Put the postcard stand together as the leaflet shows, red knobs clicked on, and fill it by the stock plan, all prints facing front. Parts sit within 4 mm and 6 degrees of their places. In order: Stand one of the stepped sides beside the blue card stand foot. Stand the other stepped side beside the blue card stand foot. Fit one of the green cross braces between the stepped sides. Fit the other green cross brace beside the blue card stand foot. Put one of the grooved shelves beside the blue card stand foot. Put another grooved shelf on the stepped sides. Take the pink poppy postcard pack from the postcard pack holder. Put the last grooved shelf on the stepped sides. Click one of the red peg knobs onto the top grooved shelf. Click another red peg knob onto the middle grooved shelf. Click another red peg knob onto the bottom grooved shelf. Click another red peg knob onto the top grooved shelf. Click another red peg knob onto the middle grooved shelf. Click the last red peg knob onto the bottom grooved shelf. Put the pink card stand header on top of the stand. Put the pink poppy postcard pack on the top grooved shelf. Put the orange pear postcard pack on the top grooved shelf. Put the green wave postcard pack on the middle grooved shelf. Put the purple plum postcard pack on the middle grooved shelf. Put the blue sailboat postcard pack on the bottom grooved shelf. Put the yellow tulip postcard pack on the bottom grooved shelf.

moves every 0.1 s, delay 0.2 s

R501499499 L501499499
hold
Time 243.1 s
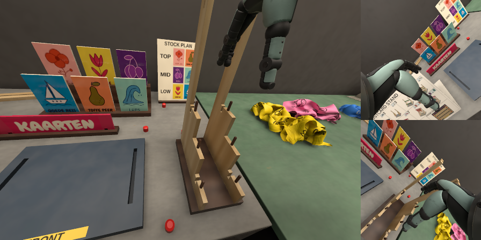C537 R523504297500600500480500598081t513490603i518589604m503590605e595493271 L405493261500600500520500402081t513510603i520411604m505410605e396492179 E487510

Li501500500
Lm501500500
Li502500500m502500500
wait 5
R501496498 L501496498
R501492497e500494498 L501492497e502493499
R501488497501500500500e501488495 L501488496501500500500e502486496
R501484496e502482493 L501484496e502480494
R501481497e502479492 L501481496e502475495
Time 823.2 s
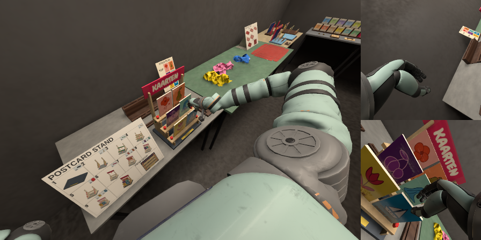C550 R521623381499593537430473566024t512521605i518558606m504557606e596545330 L358571271488587549521550416020t512477605i520444606m505444606e405603242 E470550

R503499499508500508500
R503498499507500508500
R504499499507500508500
R504499500508500508500
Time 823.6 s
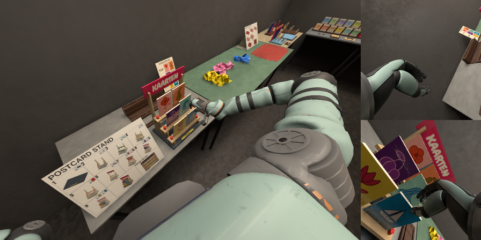C550 R522622381488587547435457562024t512521605i518558606m504557606e600550326 L358571271488587549521550416020t512477605i520444606m505444606e406603242 E470550

R503500500508500508500e503511496
R501505500506500506500
R498511502504500504500
R497511503
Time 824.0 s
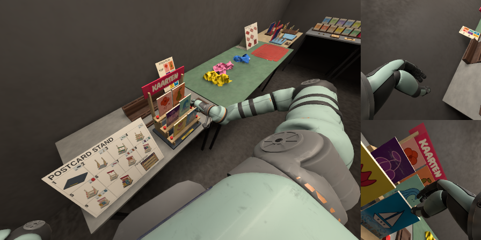C550 R523624382479580556440444557024t512521605i518558606m504557606e601555325 L358571271488587549521550416020t512477605i520444606m505444606e405603242 E470550

R497508502
R498503501
R498500501
R498498501
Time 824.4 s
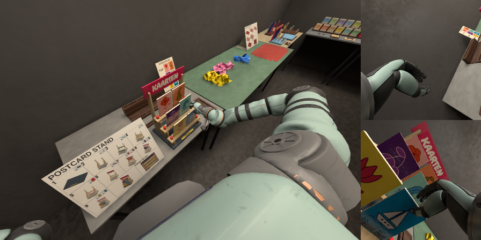C550 R522628383477579557441442556024t512521605i518558606m504557606e599560325 L358571271488587549521550416020t512477605i520444606m505444606e406603242 E470550

R498498501
R498498501
R498498501
hold
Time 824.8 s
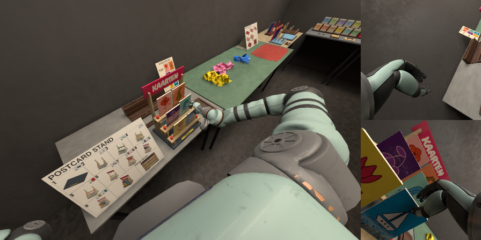C550 R521628384477579557441442556024t512521605i518558606m504557606e599560326 L358571271488587549521550416020t512477605i520444606m505444606e406603242 E470550

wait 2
R499498499
R498498500
R498499501
R498499501
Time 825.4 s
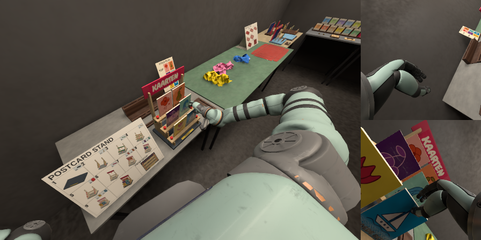C550 R520628385477579557441442556024t512521605i518558606m504557606e598561326 L358571271488587549521550416020t512477605i520444606m505444606e406603242 E470550

R498498501
R499498501
R499498501
R499498500
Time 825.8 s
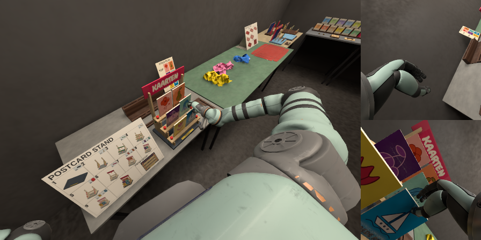C550 R519628386477579557441442556024t512521605i518558606m504557606e598561326 L358571271488587549521550416020t512477605i520444606m505444606e406603242 E470550

R499499500
R498499500
R498498500
R499498500
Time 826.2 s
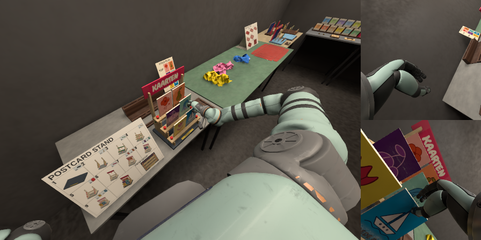C550 R519628386477579558441442556024t512521605i518558606m504557606e597561327 L358571271488587549521550416020t512477605i520444606m505444606e406603242 E470550

hold
hold
hold
R501498498
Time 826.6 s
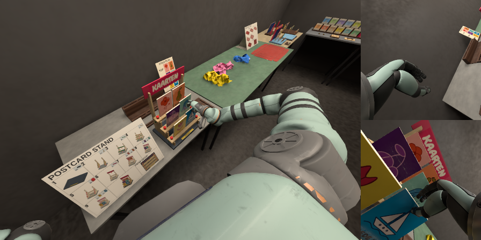C550 R518628387477579558441442556024t512521605i518558606m504557606e597561327 L358571271488587549521550416020t512477605i520444606m505444606e406603242 E470550

hold
R501499498
R502499498
hold
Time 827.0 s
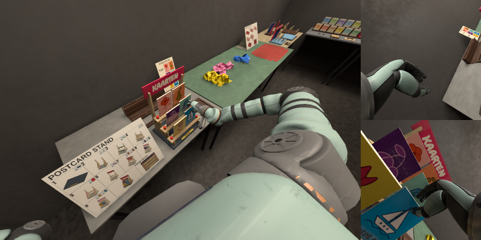C550 R519628386477579558441442556024t512521605i518558606m504557606e597561327 L358571271488587549521550416020t512477605i520444606m505444606e406603242 E470550

R501498498
R501498497
R502498497
R503498497
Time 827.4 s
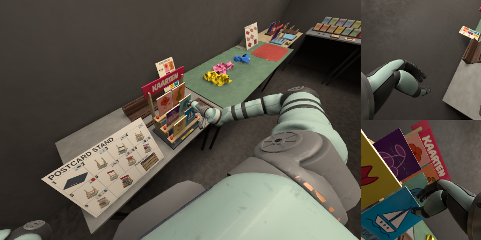C550 R519628386477579557441442556024t512521605i518558606m504557606e597561326 L358571271488587549521550416020t512477605i520444606m505444606e406603242 E470550

R504497496
R504496496
R502496497
hold
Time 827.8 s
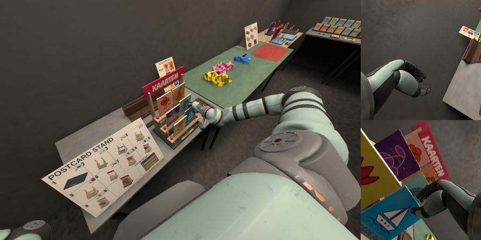C550 R520627385477579557441442556024t512521605i518558606m504557606e599560326 L358571271488587549521550416020t512477605i520444606m505444606e406603242 E470550

hold
hold
R497499500
R494499502
R494499503
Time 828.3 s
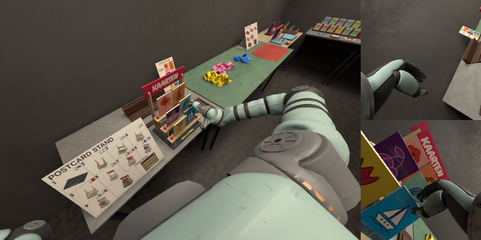C550 R520627385477579557441442556024t512521605i518558606m504557606e599560326 L358571271488587549521550416020t512477605i520444606m505444606e406603242 E470550

R495501503
R497505502e494504504
R498509501
R499509499
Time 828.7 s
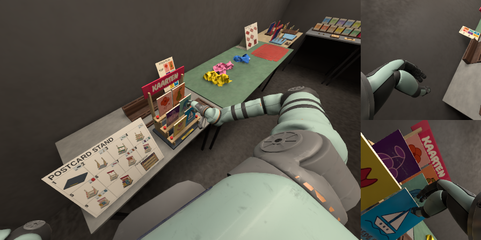C550 R518628386477579557441442556024t512521605i518558606m504557606e596562327 L358571271488587549521550416020t512477605i520444606m505444606e406603242 E470550

R501509498
R502505498
R503502497
R503500496
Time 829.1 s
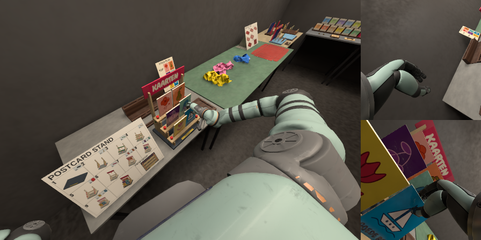C550 R518632386477579558441442556024t512521605i518558606m504557606e595565327 L358571271488587549521550416020t512477605i520444606m505444606e405603242 E470550

R503499496
R503498497
R502498497
hold
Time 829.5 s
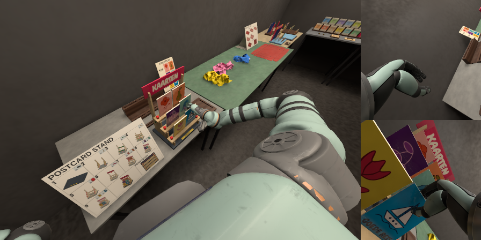C550 R519633385477579558441442556024t512521605i518558606m504557606e596565326 L358571271488587549521550416020t512477605i520444606m505444606e405603242 E470550

hold
hold
R501499498
R502499497
hold
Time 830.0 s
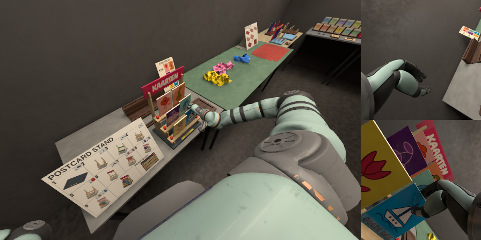C550 R520633385477579558441442556024t512521605i518558606m504557606e597565326 L358571271488587549521550416020t512477605i520444606m505444606e405603242 E470550

R502498498
hold
R501498498
hold
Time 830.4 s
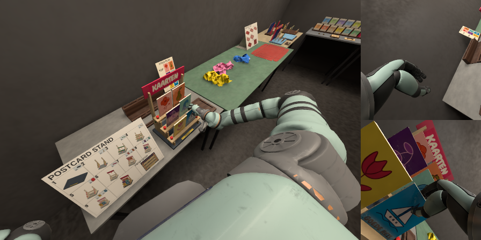C550 R520633384477579558441442556024t512521605i518558606m504557606e597564326 L358571271488587549521550416020t512477605i520444606m505444606e405603242 E470550

hold
R501499499
hold
hold
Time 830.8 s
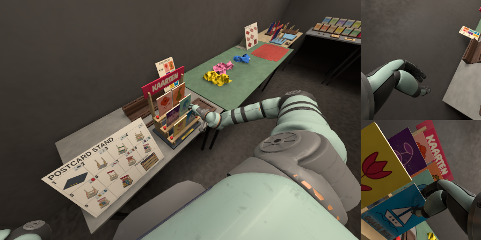C550 R520633384477579557441442556024t512521605i518558606m504557606e597564326 L358571271488587549521550416020t512477605i520444606m505444606e405603242 E470550

hold
hold
R499498499499500500500
R499498500
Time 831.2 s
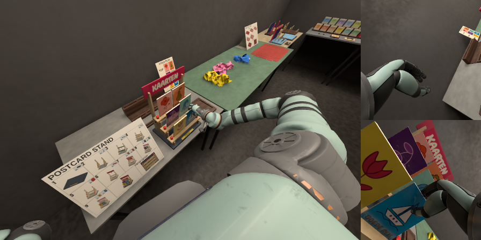C550 R520633384477579557441442556024t512521605i518558606m504557606e597564326 L358571271488587549521550416020t512477605i520444606m505444606e405603242 E470550

R499497500
R499495500
R500492500
R500489499
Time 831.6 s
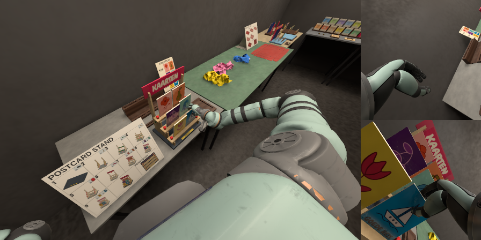C550 R520632384477579557441443557024t512521605i518558606m504557606e597564326 L358571271488587549521550416020t512477605i520444606m505444606e405603242 E470550

R500487498
R499486497
R497485491
R494485483
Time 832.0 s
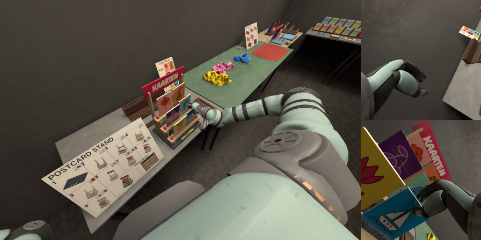C550 R520627384477579557441443557024t512521605i518558606m504557606e598560326 L358571271488587549521550416020t512477605i520444606m505444606e405603242 E470550

R485489473e498498502
R477493465e492506505
R474496463
R475498464
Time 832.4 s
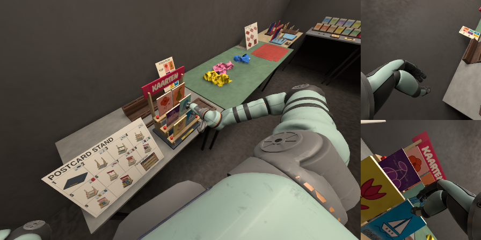C550 R513623373478579557441443557024t512521605i518558606m504557606e598560327 L358571271488587549521550416020t512477605i520444606m505444606e405603242 E470550

R479502473
R484508483
R491510493
R496509500500500500500
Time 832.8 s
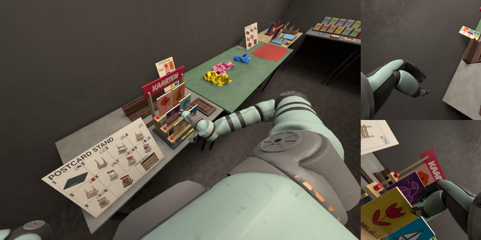C550 R504625362478579557441443557024t512521605i518558606m504557606e594568327 L358571271488587549521550416020t512477605i520444606m505444606e406603242 E470550

R498505502
R498500502
R497498502
R497498502e496498504
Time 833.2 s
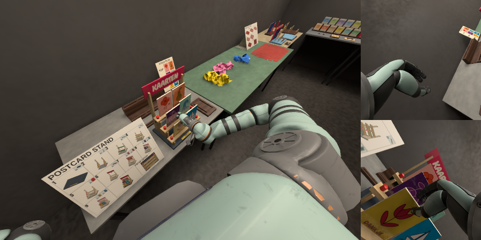C550 R502628362478579557441443557024t512521605i518558606m504557606e592571328 L358571271488587549521550416020t512477605i520444606m505444606e405603242 E470550

R498498501
R499499501
R499499501
hold
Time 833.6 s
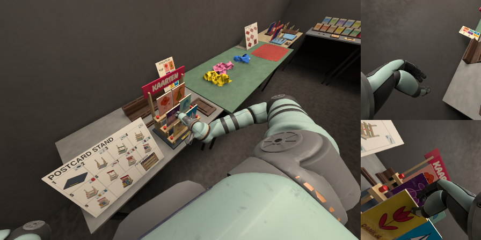C550 R501627363478579557441443557024t512521605i518558606m504557606e591571329 L358571271488587549521550416020t512477605i520444606m505444606e406603242 E470550

hold
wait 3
R500498500
R499498501
R498499501
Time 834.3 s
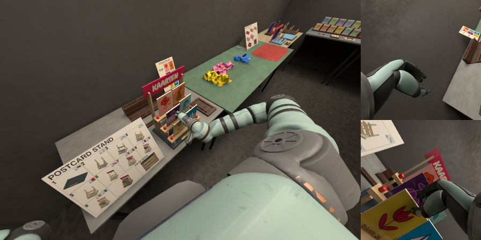C550 R501627364478579557441443557024t512521605i518558606m504557606e590571329 L358571271488587549521550416020t512477605i520444606m505444606e405603242 E470550

R498499501
hold
R499498500
R499498500
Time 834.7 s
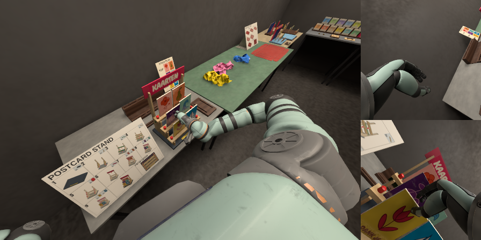C550 R500627365478579557441443557024t512521605i518558606m504557606e590571329 L358571271488587549521550416020t512477605i520444606m505444606e406603242 E470550

hold
hold
R500499500
hold
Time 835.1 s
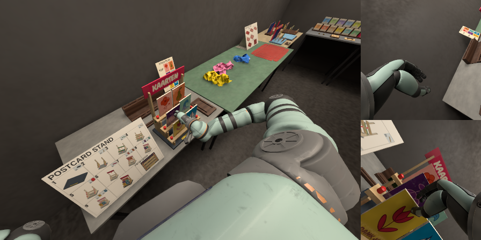C550 R500627365478579557441443557024t512521605i518558606m504557606e589571329 L358571271488587549521550416020t512477605i520444606m505444606e405603242 E470550

R500498499
hold
hold
hold
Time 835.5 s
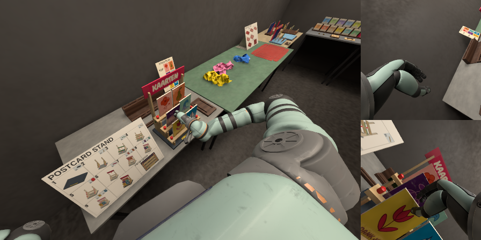C550 R499627365478579557441443557024t512521605i518558606m504557606e589571329 L358571271488587549521550416020t512477605i520444606m505444606e405603242 E470550

hold
hold
hold
hold
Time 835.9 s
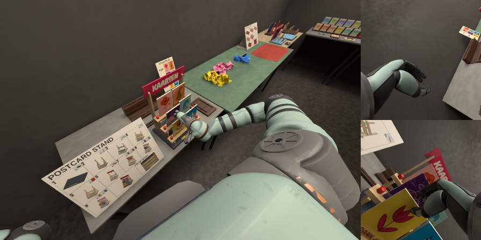C550 R499627365478579557441443557024t512521605i518558606m504557606e589571329 L358571271488587549521550416020t512477605i520444606m505444606e405603242 E470550

hold
hold
hold
hold
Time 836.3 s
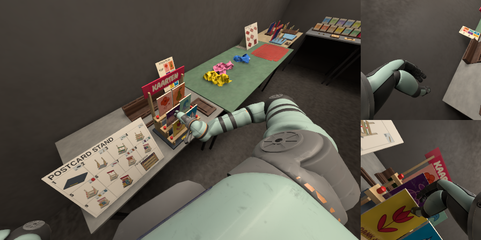C550 R499627365478579557441443557024t512521605i518558606m504557606e589571329 L358571271488587549521550416020t512477605i520444606m505444606e405603242 E470550

hold
hold
hold
hold
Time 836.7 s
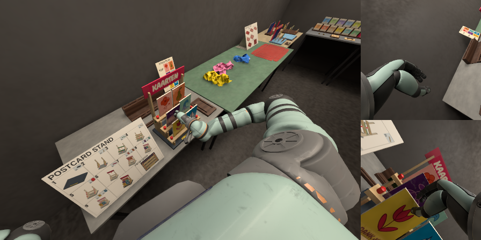C550 R499627365478579557441443557024t512521605i518558606m504557606e589571329 L358571271488587549521550416020t512477605i520444606m505444606e405603242 E470550

hold
hold
hold
hold
